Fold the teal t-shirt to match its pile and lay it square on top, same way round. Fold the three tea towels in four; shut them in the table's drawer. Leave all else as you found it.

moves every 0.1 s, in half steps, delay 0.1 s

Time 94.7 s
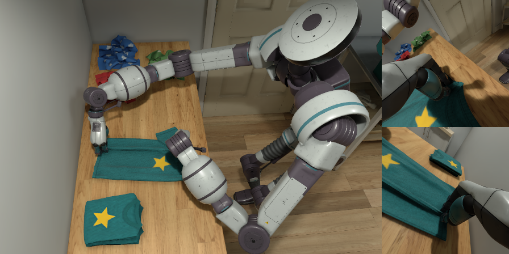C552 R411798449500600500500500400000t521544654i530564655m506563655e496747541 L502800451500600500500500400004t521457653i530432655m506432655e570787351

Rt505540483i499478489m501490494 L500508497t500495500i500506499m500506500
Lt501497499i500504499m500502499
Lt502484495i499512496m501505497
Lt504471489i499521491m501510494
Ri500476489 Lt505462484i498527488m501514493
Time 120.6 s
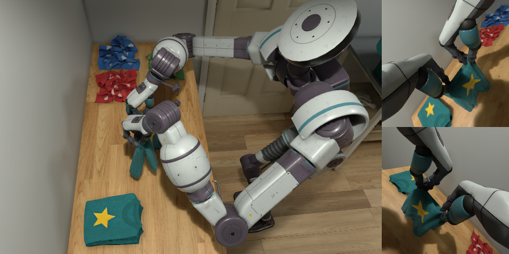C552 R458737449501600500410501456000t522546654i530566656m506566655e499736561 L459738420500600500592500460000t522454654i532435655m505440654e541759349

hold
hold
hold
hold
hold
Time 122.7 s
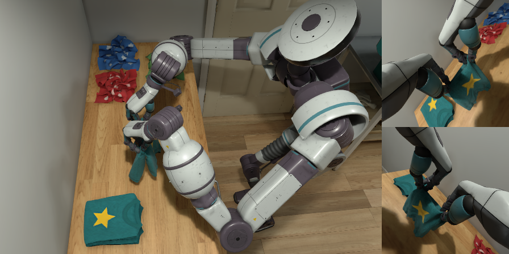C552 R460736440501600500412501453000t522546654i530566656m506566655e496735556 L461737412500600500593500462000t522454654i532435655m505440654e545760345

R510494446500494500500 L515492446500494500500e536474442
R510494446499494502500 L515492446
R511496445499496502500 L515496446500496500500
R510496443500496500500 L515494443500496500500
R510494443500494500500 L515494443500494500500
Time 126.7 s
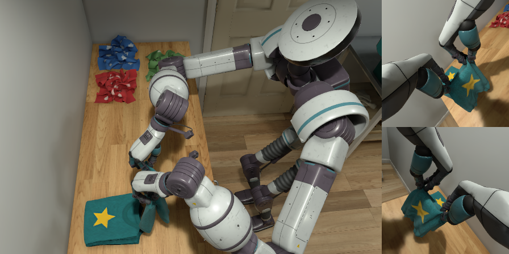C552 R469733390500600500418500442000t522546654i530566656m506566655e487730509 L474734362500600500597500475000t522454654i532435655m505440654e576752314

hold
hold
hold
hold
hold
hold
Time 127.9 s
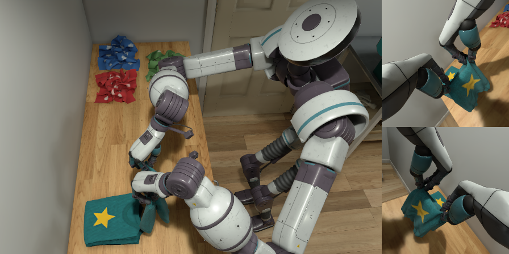C552 R469733390500600500418500442000t522546654i530566656m506566655e487731509 L474735362500600500597500475000t522454654i532435655m505440654e576752314

R493518492 L492520491
R493520492 L493520492
R492520494 L493518492
R487520494 L488518493
R481518495 L479518494
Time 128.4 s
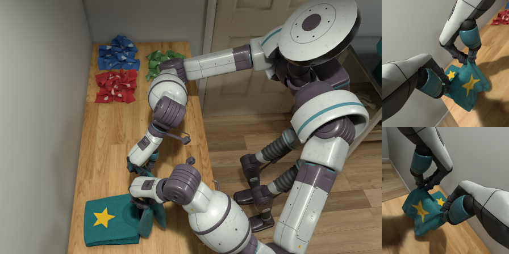C552 R467739388500600500419500442000t522546654i530566656m506566655e488733508 L472740360500600500597500475000t522454654i532435655m505440654e578754314

R477520497 L477518494
R475518496 L477518494
R475518496e499498504 L478518495
R478518495e499498502 L477518494
R477518497 L477518494
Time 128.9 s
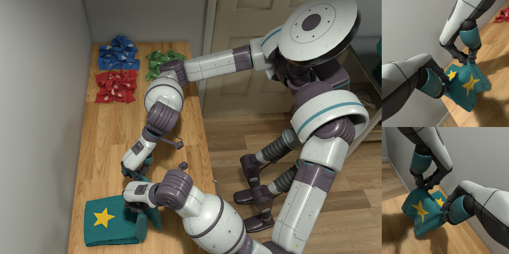C552 R462743386501600500419500442000t522546654i530566656m506566655e488735508 L466745358500600500597500475000t522454654i532435655m505440654e577755316

R478518495 L477518494
R475518496 L477518494
R477520494 L478518495
R475522496 L477522494
R475522496 L474524494
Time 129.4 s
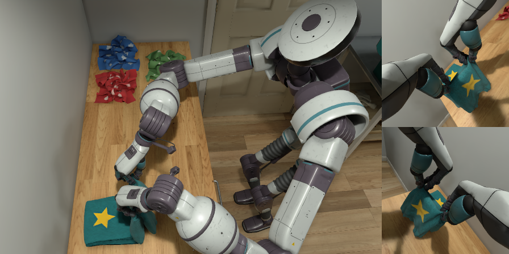C552 R456748385500600500418500442000t522546654i530566656m506566655e489736508 L460749357500600500597500475000t522454654i532435655m505440654e574757318

R473526496 L472526493
R471526495 L472524493
R471528495 L472526493
R471526495 L471526495
R471526497 L472526493
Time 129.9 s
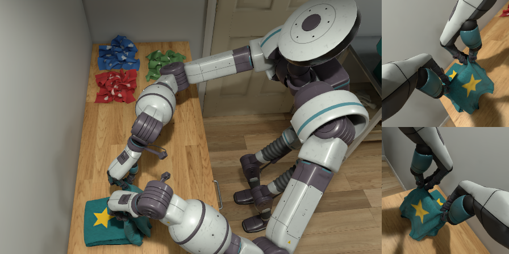C552 R449754383501600500419500442000t522546654i530566656m506566655e489738507 L453755355500600500597500475000t522454654i532435655m505440654e572758320

R471524497 L472524493
R473526496 L472524493
R471526495 L472524493
R471526495e501500496 L472526493
R474524494 L474524494
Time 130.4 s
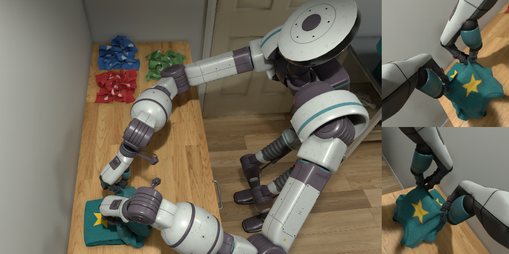C552 R442761382500600500419500442000t522546654i530566656m506566655e490740505 L446762354500600500597500475000t522454654i532435655m505440654e568759323

R484516497 L484516497
hold
hold
L501496498
R500500500502500501500
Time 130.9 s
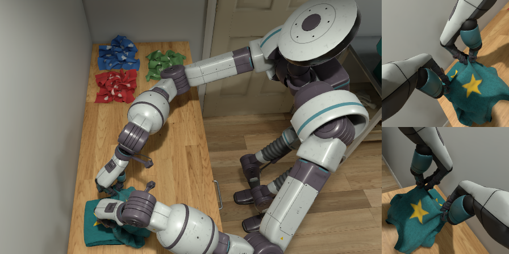C552 R438764381500600500418500442000t522546654i530566656m506566655e490740504 L443766353500600500597500475000t522454654i532435655m505440654e567760325

hold
hold
hold
R490504500499500502500 L491504498
R480510497 L481510495500500503500
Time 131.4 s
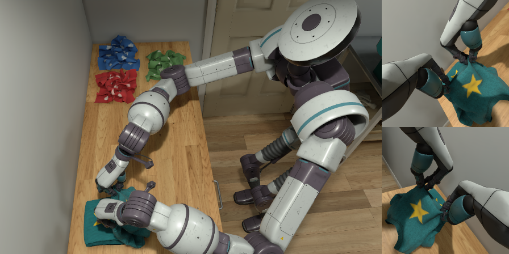C552 R438764381500600500418500442000t522546654i530566656m506566655e490740504 L443765353500600500597500475000t522454654i532435655m505440654e567760325

R473514496500500503500 L474514494
R473514496500500503500 L472514493500500503500
R474512494 L474512494
R474512497500500503500 L475512493497500503500
R474512497499500504500 L477510494497500503500
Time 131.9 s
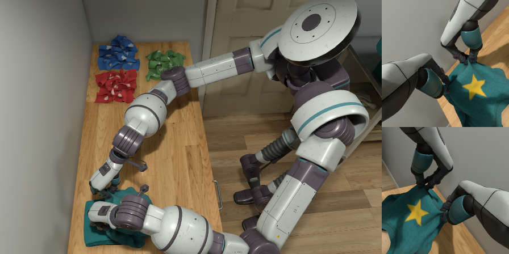C552 R432767380498600500419498442000t522546654i530566656m506566655e491740502 L436769352498600500597502475000t522454654i532435655m505440654e564760327

R475514496 L477512494499500504500
R474514494 L474512494
R474512494500500503500 L474512494
R474512494499500504500 L474510494499500504500
R474514497499500504500 L475512493
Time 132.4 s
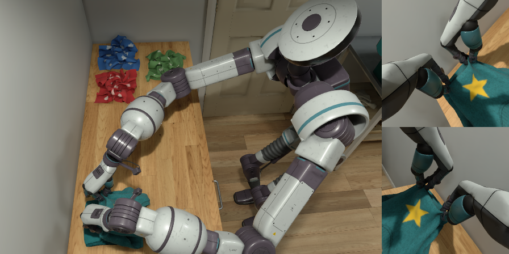C552 R425770378496600500419496442000t522546654i530566656m506566655e491740499 L429772350496600500597504475000t522454654i532435655m505440654e561760329

R476516498499500504500e498498496 L479516494499500504500
R477518497499500504500e500498497 L478518495499500504500
R480520497499500504500 L480520497
R480520497499500504500 L481518495497500503500
R480522497499500504500 L481520495498500506500
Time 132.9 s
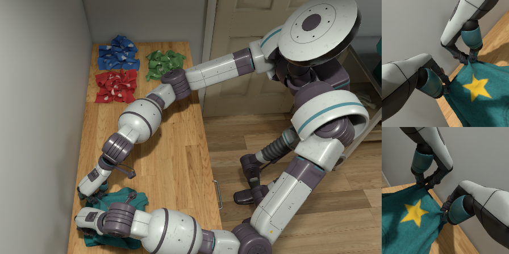C552 R419775377493600499419493442000t522546654i530566656m506566655e491740498 L424776349493600499596506475000t522454654i532435655m505440654e558761332

R480522497499500504500 L481520495
R480520497499500504500 L479520494499500504500
R478520498499500504500 L481518495499500504500
R478520498499500504500 L481520495499500504500
R481520498499500504500 L483518496499500504500
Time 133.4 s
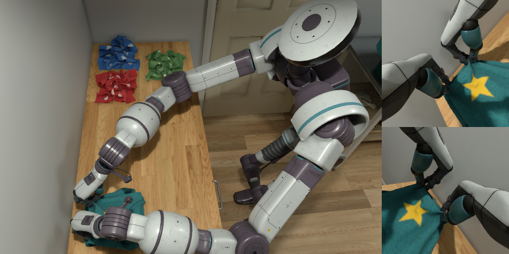C552 R414779376490599498419490442000t522546654i530566656m506566655e492742496 L419780348490599498596509474000t522454654i532435655m505440654e557762334

R488512498 L487510497
R494506501500500503500
hold
L501500498
hold
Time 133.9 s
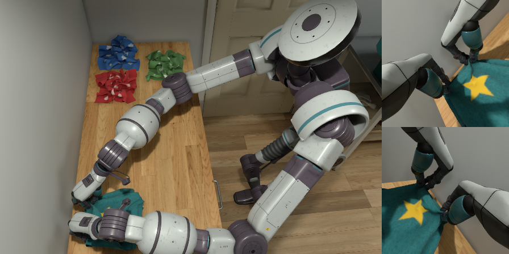C552 R412782376487599498419488442000t522546654i530566656m506566655e493742494 L416783348488599498596511474000t522454654i532435655m505440654e556762335

hold
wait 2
R499504502 L498504499
R496508502 L497510500
R493512502 L494514501
R493512502 L494512501
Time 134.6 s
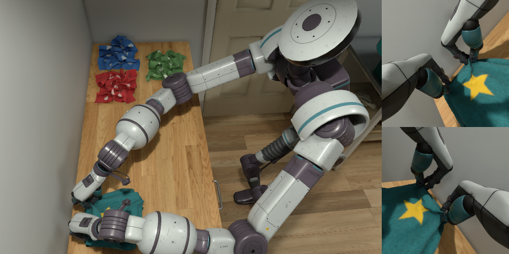C552 R411783376487599498419488442000t522546654i530566656m506566655e493743494 L416784348488599498596511474000t522454654i532435655m505440654e556763336

R496508502
hold
R500500500500500500500 L500502500
L500502500
R499502502
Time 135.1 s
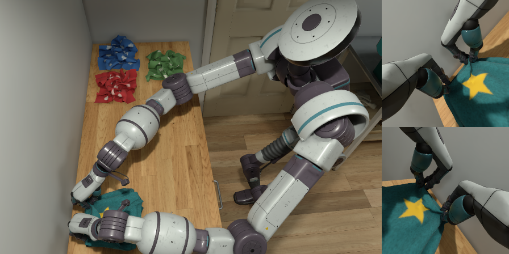C552 R411784376487599498419488442000t522546654i530566656m506566655e493743494 L416785348488599498596511474000t522454654i532435655m505440654e555763336

R499502502t504538483 Li497525488
Rt502527489i499482492m500494496 L498500499t502474490i497516493m502502497
R498502499t500506496i500503499m500506499 L497500500t500495497i499498498m501489500
Rt499491499i499509498m500514500 Lt500510500i500488499m501479502
R497500500t499487500i498515499m500514500 L497502500498500499500t500514500i500484499m500481501
R497500500t499485501i499515499m500511501 L497500500t500515500i500485499m500487500
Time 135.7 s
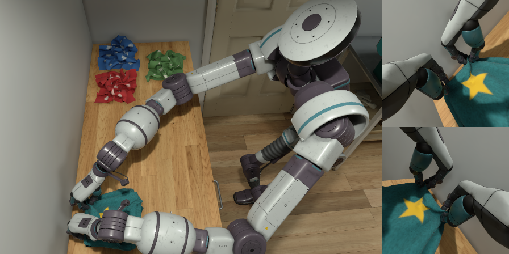C552 R410784376488599498419489442010t522543652i530572654m506576654e493743494 L415785348488599498596511474010t522457653i530428654m506425655e555763336

R498500499498500499500t500493500i500508500m500504500 L496500502t500506500i500493500m500496499
R498500499t500499500i500501500 L497500500i500499500
R497500497m500499500 L497500500i500502501m500501501
L497500500m500501500
R498500499 Lt500499500m500501500
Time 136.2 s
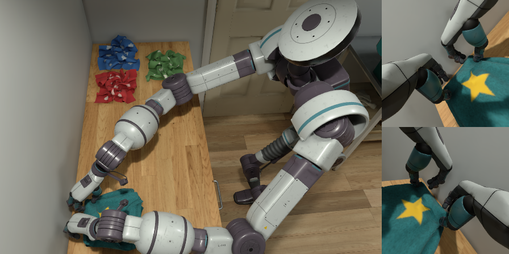C552 R410784376488599497419489442027t521534653i529582654m506582654e493743494 L414785348488599497596511474028t522466653i530418655m506418655e554762337

R497500500 L497500500
R497500500501500498500 L497500500
hold
hold
hold
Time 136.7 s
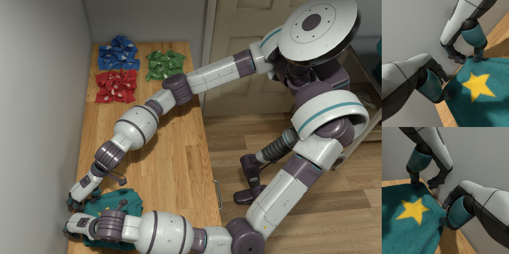C552 R409784376489599498419490442027t521534653i529582654m506582655e493742493 L414785348488599497596511474026t522465653i530419655m506418654e554762337

hold
R500494500 L500494500
R500488500499500502500 L500488500
R498482499 L498482499500498500500
R500484500 L500482500
R500484497 L500482500
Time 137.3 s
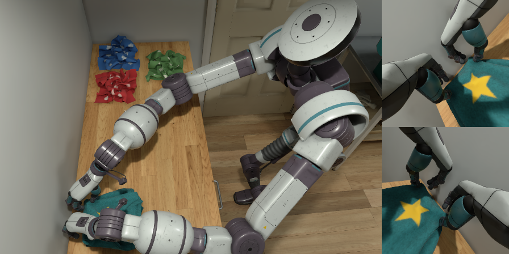C552 R409782376488599497419489442027t521534653i529582654m506582655e493742493 L414783347488599497596510475026t522465653i530419655m506419654e553762337

R501484498 L503482500
R507474501501500498500e493484505 L507474501
R513466503e491480508 L513466503501500498500
R517458504501500496500 L517460504501500496500
R517458504501500496500 L519458505502500494500
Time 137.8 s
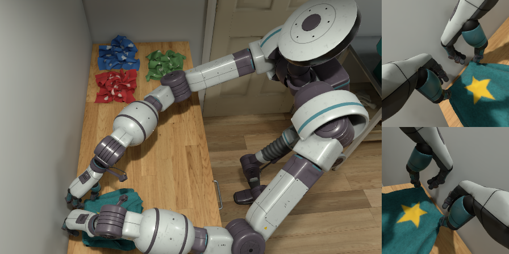C552 R411775376489599498419490442027t521534653i529582654m506582655e491739494 L415776348489599497596510475026t522465653i530419655m506419654e553760336

R516458505502500494500 L517458504502500494500
R516464503502500494500 L516462503502500494500
R509476502 L510476500
R504490501
L500502500
